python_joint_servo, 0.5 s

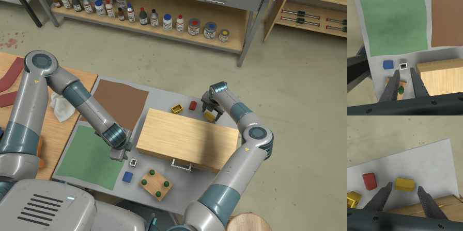R joints 78 29 -108 65 -90 63 -119, 712 -265 46, 0 0 -100, -41 -91 0, 74. L joints 93 20 -120 136 -110 68 30, 364 74 163, 0 0 -100, 100 1 0, 31. Torso joints 838. Base. Camera 137 -209 1265, 39 10 -92, 26 -97 0
right.servo_j([1.353, 0.508, -1.893, 1.129, -1.568, 1.100, -2.070])
right.gripper.move(0.074)
left.servo_j([1.622, 0.345, -2.095, 2.377, -1.926, 1.195, 0.530])
left.gripper.move(0.031)
torso.move(0.838)
base.move(0.000, 0.000, 0.000)

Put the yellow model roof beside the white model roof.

right.servo_j([1.303, 0.477, -1.889, 1.055, -1.570, 1.068, -2.113])
